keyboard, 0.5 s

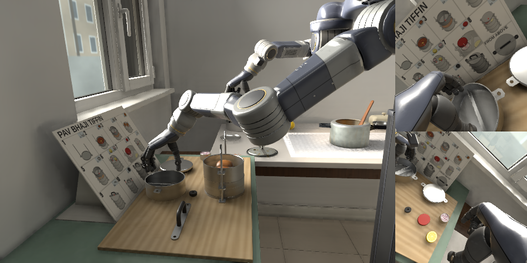R 151 180 1110, 0 100 0, -98 0 17, 43, tips 15 7 124, 14 87 125, 6 44 74, -10 40 66, -22 39 59. L -127 330 838, 0 100 0, 98 0 -17, 69, tips 15 2 124, 21 -82 125, 4 -83 125, -12 -91 121, -28 -80 109. Base. Camera 429, -1 25 97, 100 5 0

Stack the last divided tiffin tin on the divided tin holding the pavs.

L> x19 thumb 0 -7 0 index 0 8 0 middle 0 8 0 ring 0 8 0 little 0 10 0
